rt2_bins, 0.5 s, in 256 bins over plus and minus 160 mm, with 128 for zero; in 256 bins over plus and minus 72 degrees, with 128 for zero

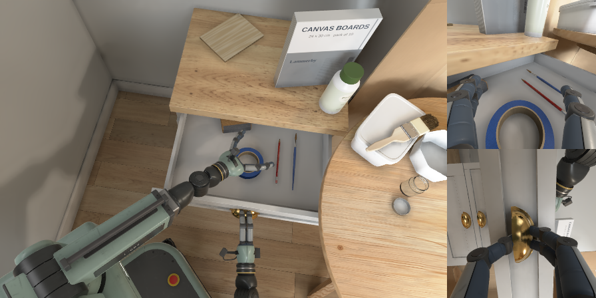R 534 53 23, 60 80 1, -1 -1 100, 11, tips 0 -11 143, 12 17 146, -12 16 144. L 690 202 86, 96 2 -28, 4 -100 5, 126, tips 0 75 145, 12 -74 147, -12 -74 147. Camera 344 -28 1006, 26 29 -92, 80 -60 4

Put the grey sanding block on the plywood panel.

0 128 128 128 128 128 128 255 128 128 128 128 128 128 128 128 128 125 147 119 128 143 177 0 128 128 128 128 128 128 128 128 128
